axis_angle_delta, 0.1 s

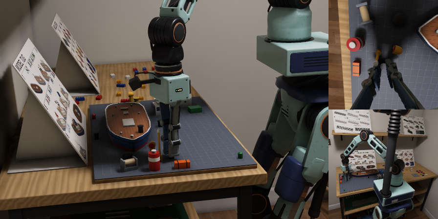R 461 357 862, 0 0 -100, 34 -94 0, 14. Base. Camera 646 1596 1321, -13 -95 -28, -99 15 -4

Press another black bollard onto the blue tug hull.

position: 0.1 -0.1 2.4; gripper: 0.0
base: 0.0 0.0 0.0
